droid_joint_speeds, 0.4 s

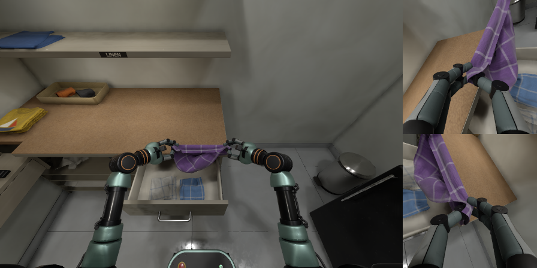R joints -1 5 113 45 -63 7, 552 -119 912, 66 59 -47, 73 -35 58, 0, tips 0 -5 146, 12 3 146, -12 6 148. L joints -2 6 113 45 -62 7, 551 123 911, 66 -59 -47, -73 -35 -58, 0, tips 0 3 145, 12 -3 148, -12 -1 146. Torso joints 705. Base. Head 0 48. Camera 131 0 1465, 67 0 -74, 0 -100 0

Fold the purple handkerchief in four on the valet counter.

[0.04, -0.07, 0.11, -0.20, -0.13, 0.55, 1.00, 0.000, 0.000, 0.000, 0.000, 0.000, 0.000, 0.000, 0.000, 0.000, 0.05, -0.06, 0.10, -0.19, -0.14, 0.56, 1.00, 0.000, 0.000, 0.000, 0.000, 0.000, 0.000, 0.000, 0.000, 0.000, 0.000, 0.000, 0.000, 0.000, 0.00, 0.00]
